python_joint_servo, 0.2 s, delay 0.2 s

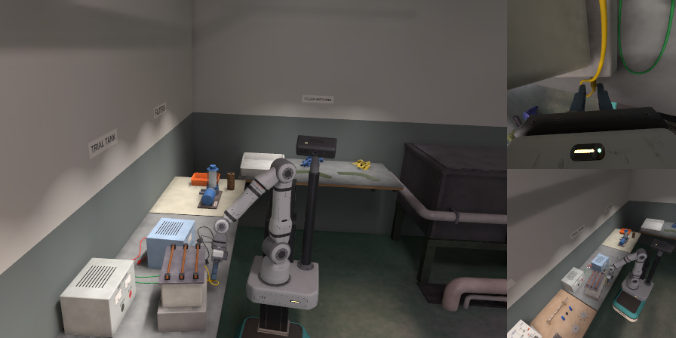R joints 58 -7 142 30 34 -5, 291 -251 68, 37 -6 -93, -91 -25 -34, 21. Torso joints 338. Base. Camera 1695 119 1048, -94 -14 -31, -16 99 4
arm.servo_j([1.011, -0.115, 2.471, 0.523, 0.590, -0.089])
arm.gripper.move(0.021)
torso.move(0.338)
base.move(0.000, 0.000, 0.000)

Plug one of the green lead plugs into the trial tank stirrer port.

arm.servo_j([1.114, -0.272, 2.374, 0.324, 0.829, 0.049])
arm.gripper.move(0.024)
